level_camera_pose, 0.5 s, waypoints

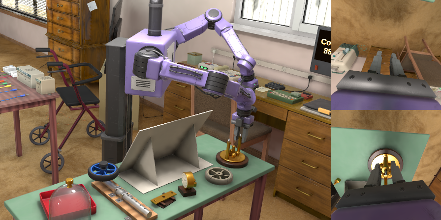R 409 779 1733, 1 100 -1, 83 -1 -56, 29. L 484 653 1963, 24 95 19, -63 0 77, 26. Base. Camera 884, 2 35 94, 100 -6 0
R602695683501600499583499444029 L621663741524595519437500577026 B500500500

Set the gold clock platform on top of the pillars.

R602689683501600499582499443043
